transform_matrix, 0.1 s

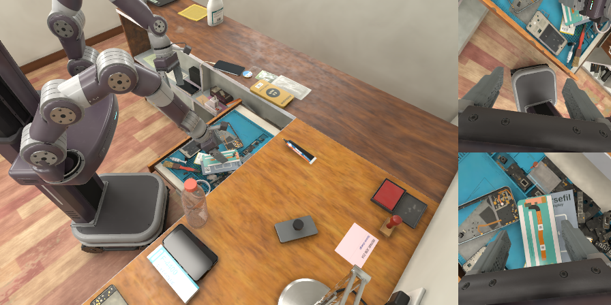R 552 -30 56, 48 10 -87, 21 -98 0, 81. L 375 160 214, 16 -29 -94, -30 -93 23, 94. Camera 567 -681 889, 2 61 -79, 100 -2 1
right matrix: 0.851 0.214 0.479 0.552 0.188 -0.977 0.103 -0.030 0.490 0.002 -0.872 0.056; gripper: 0.081
left matrix: 0.941 -0.298 0.161 0.375 -0.244 -0.926 -0.289 0.160 0.235 0.233 -0.944 0.214; gripper: 0.094

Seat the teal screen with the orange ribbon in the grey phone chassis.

right matrix: 0.850 0.206 0.485 0.556 0.208 -0.977 0.050 -0.032 0.484 0.059 -0.873 0.043; gripper: 0.078
left matrix: 0.941 -0.298 0.162 0.375 -0.244 -0.926 -0.288 0.160 0.236 0.232 -0.944 0.214
